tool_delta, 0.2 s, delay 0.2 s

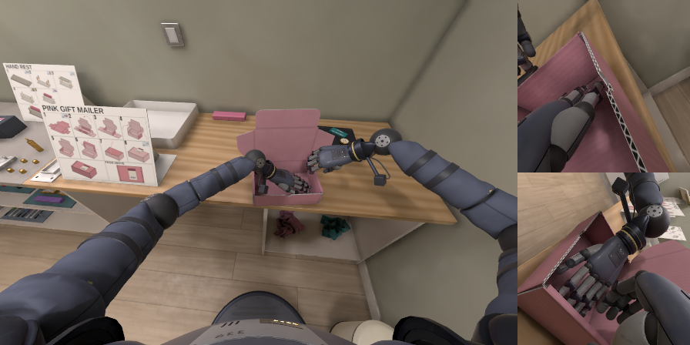R 224 474 427, -8 92 38, -100 -7 -4, 36, tips 15 21 124, 21 72 125, 4 72 125, -13 73 121, -28 74 110. L 101 592 403, 4 100 1, -100 4 -7, 31, tips 56 -104 74, 26 -144 97, 4 -156 99, -17 -145 98, -40 -121 88. Base. Head 0 49. Camera 1375, 0 75 66, 100 0 0

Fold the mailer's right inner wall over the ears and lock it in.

R498476487497528505499t500501500i500500500m500500500r500500500l501500500 L500503507495501500485t500500500i501500500m500512511r500500501l499498497 B500500500
